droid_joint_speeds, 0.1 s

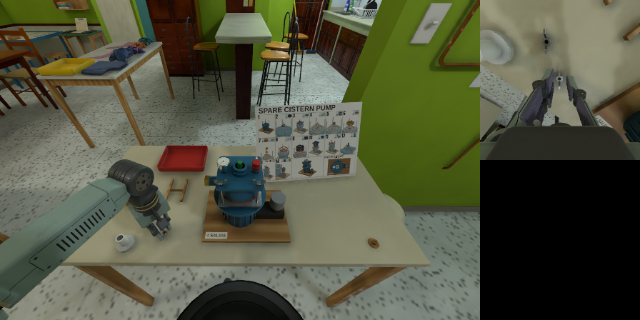R joints -104 94 92 127 88 86 111, 519 244 32, 0 0 -100, 71 -71 0, 23. Torso joints 617. Base. Head 0 43. Camera 239 0 592, 73 0 -68, 0 -100 0

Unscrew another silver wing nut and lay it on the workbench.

[-0.03, 0.35, -0.55, -0.05, -0.60, 0.22, -1.12, 0.77, -0.001, 0.000, 0.000, 0.00, 0.00, 0.00]
